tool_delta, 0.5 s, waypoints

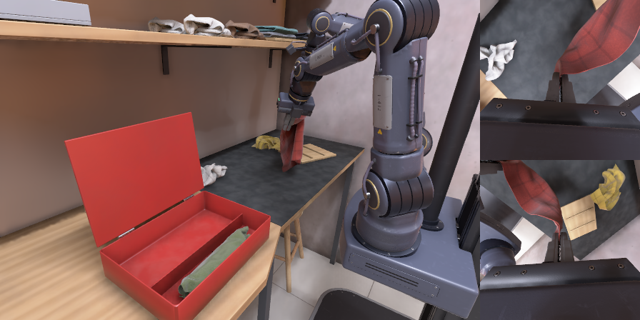R 258 125 1021, 4 96 27, -27 -25 93, 2. L 169 243 919, -14 88 45, 99 12 6, 2. Base. Camera 471, 1 38 93, 100 -2 0

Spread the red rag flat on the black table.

R498488504502513468499 L483485449501475531503 B500499500
